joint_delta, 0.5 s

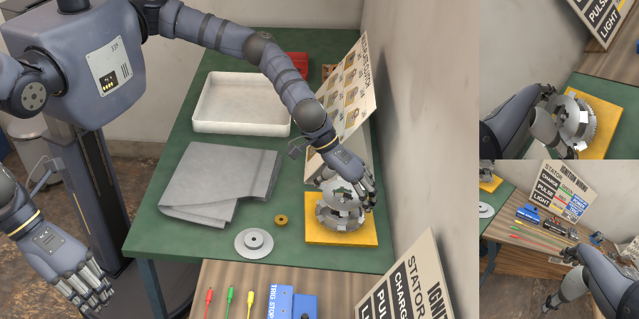R joints -4 142 -34 123 -17 3 148, 415 -447 1052, 0 0 -100, 100 0 0, 96, tips 15 -12 123, 21 106 124, 4 106 125, -13 107 122, -28 104 102. L joints 75 16 -81 62 47 -60 46, 722 66 936, 3 3 -100, -99 12 -3, 96, tips 15 22 117, 21 -114 120, 4 -113 122, -12 -109 121, -28 -106 101. Torso joints 724. Camera 892 -688 1705, -39 65 -65, 87 49 -4

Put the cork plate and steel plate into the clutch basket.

R501500499500500500500500 L459505514480500560498500t499497501i500505501m500503501
